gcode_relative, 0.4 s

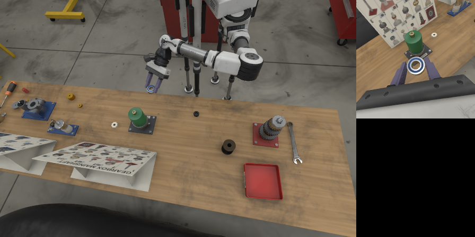R 393 -502 984, 43 -63 -64, -83 -56 -1, 45. Base. Camera 943 -468 1715, -43 5 -90, 32 94 -10

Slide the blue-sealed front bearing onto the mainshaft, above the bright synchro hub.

G91 G1 X51.7 Y76.4 Z18.2 A0.1 B0.2 C8.0 S35.2
